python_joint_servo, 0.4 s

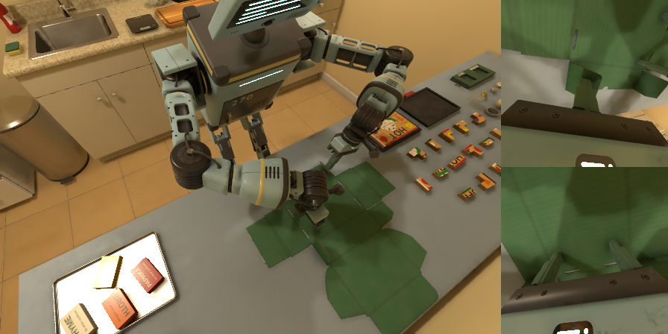R joints 117 20 -98 78 96 -75 -32, 576 -70 876, 0 14 -99, 100 -2 0, 89. L joints 115 41 -90 109 96 -70 66, 476 102 914, -1 -36 -93, 0 -93 36, 0. Torso joints 398. Base. Camera 747 -371 1584, -50 27 -82, 50 87 -2
right.servo_j([2.041, 0.353, -1.705, 1.359, 1.667, -1.316, -0.565])
right.gripper.move(0.089)
left.servo_j([2.001, 0.721, -1.575, 1.904, 1.676, -1.215, 1.149])
left.gripper.move(0.000)
torso.move(0.398)
base.move(0.000, 0.000, 0.000)

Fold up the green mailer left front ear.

right.servo_j([2.025, 0.351, -1.714, 1.358, 1.657, -1.297, -0.559])
left.servo_j([2.018, 0.530, -1.663, 1.819, 1.569, -1.322, 1.280])
